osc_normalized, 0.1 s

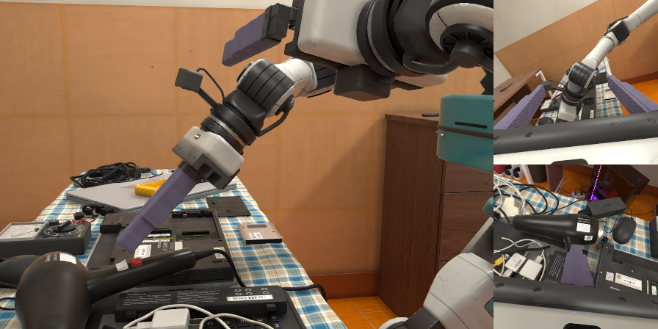R 663 105 103, 68 12 -72, 18 -98 1, 0. L 478 174 310, 23 -97 -12, -95 -19 -23, 128. Camera 607 682 293, -15 -97 -17, -99 16 0

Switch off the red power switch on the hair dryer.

[0.000, -0.002, -0.030, 0.000, 0.000, 0.000, 1.00, 0.000, 0.000, 0.000, 0.000, 0.000, 0.000, -1.00]
